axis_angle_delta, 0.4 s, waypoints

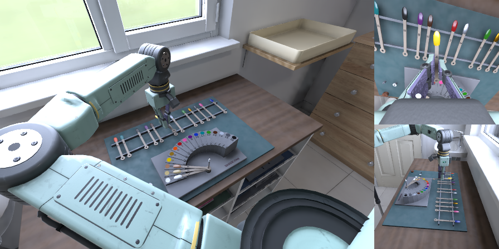R 721 -98 97, 1 0 -100, 13 -99 0, 7. Base. Camera 273 91 546, 60 -38 -70, -57 -82 -3

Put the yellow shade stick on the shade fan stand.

position: -16.2 0.3 2.4; rotation: 0.00 0.02 1.00 29.1; gripper: 0.0
